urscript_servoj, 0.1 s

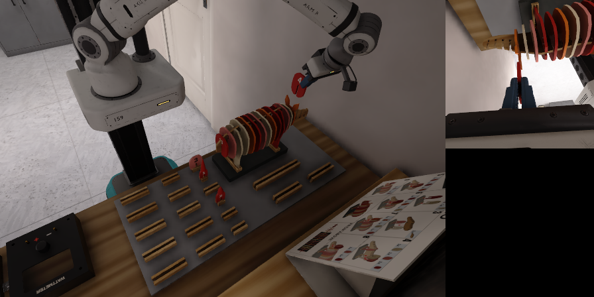R joints -44 51 65 23 85 45, 445 484 1062, -50 6 -87, -13 -99 1, 5. Torso joints 591. Base. Camera 853 -107 1495, -55 38 -74, 55 84 3
servoj([-0.7606, 0.8872, 1.1370, 0.3945, 1.4787, 0.7804])
rq_move(244)
set_torso([0.591])
set_base([0.000, 0.000, 0.0000])

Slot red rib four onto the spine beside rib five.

servoj([-0.8008, 0.9814, 1.0333, 0.3788, 1.5118, 0.7267])
rq_move(254)
